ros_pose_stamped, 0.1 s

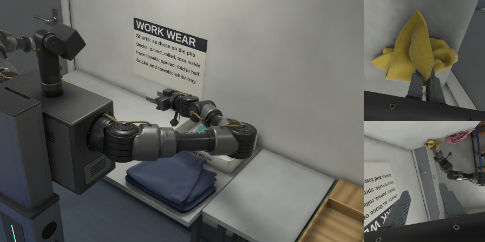R 530 -42 986, 22 95 -21, -97 23 0, 51. L 604 631 815, 44 27 -86, 23 89 40, 7. Base. Camera -718 -937 1847, 72 44 -54, 55 -84 5
right_pose: {position: {x: 0.5305, y: -0.0417, z: 0.9863}, orientation: {x: -0.484, y: 0.609, z: 0.390, w: 0.493}}
right_gripper: {position: 0.0508}
left_pose: {position: {x: 0.6035, y: 0.6312, z: 0.8146}, orientation: {x: 0.158, y: 0.950, z: 0.177, w: 0.202}}
left_gripper: {position: 0.0073}
base: {forward: 0.0000, left: 0.0000, turn_left: 0.000}

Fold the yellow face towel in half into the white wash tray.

right_pose: {position: {x: 0.5301, y: -0.0422, z: 0.9865}, orientation: {x: -0.484, y: 0.608, z: 0.390, w: 0.493}}
left_pose: {position: {x: 0.6080, y: 0.6215, z: 0.8584}, orientation: {x: 0.159, y: 0.951, z: 0.178, w: 0.198}}
left_gripper: {position: 0.0050}
